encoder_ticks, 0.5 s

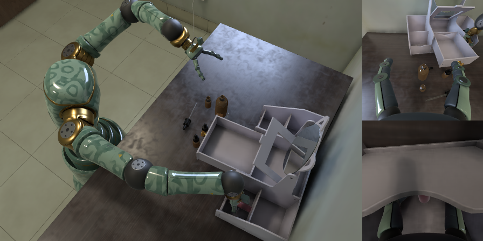R joints -57 132 59 40 104 -76 -63, 553 -459 17, 19 -15 -97, 62 78 0, 12, tips 0 -11 96, 0 12 96. L joints 126 26 -85 88 -94 43 -65, 552 -66 220, 60 -68 -43, -75 -66 0, 83, tips 0 49 96, 0 -49 96. Torso joints 124. Camera 396 -621 918, 3 48 -87, 98 -18 -6
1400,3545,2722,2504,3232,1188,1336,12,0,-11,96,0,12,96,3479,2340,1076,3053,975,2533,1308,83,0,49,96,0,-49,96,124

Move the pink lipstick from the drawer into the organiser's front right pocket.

1405,3541,2721,2516,3229,1188,1344,0,0,5,87,0,-10,84,3479,2340,1076,3053,975,2533,1308,83,0,50,96,0,-49,96,124
